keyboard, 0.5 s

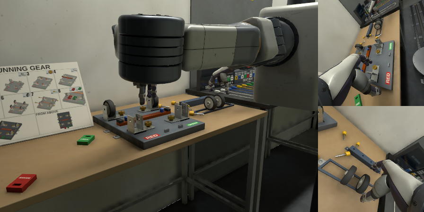R 303 250 1240, 0 100 1, -62 -1 78, 90, tips 15 -6 125, 23 99 126, 6 100 125, -10 40 66, -21 39 59. L -43 175 784, 0 100 0, -26 0 -97, 84, tips 15 3 124, 24 -96 125, 7 -97 125, -10 -40 66, -22 -39 60. Base. Camera 1164, -1 25 97, 100 2 0

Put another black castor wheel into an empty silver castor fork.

R> d1 f7 w1
